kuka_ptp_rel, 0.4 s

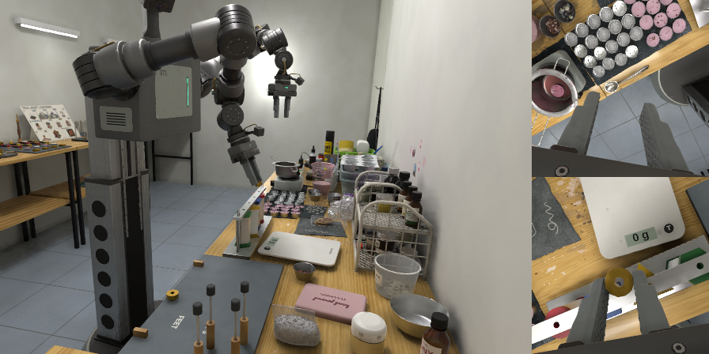R joints 111 -10 -121 124 -69 -20 46, 440 -37 191, 45 -3 -89, -7 -100 0, 25. L joints 144 50 -128 129 -75 29 127, 399 351 370, 0 0 -100, -58 -81 0, 40. Torso joints 759. Base. Camera 803 -1037 461, -31 92 -24, 95 32 4

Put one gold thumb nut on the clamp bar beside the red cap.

R: PTP_REL {A1 -2.31, A2 -11.21, A3 4.72, A4 -10.72, A5 -1.35, A6 2.52, A7 -5.51}
R: GRIP(0.0)
L: PTP_REL {A1 0.08, A2 0.16, A3 -0.05, A4 0.01, A5 -0.08, A6 0.00, A7 -0.16}
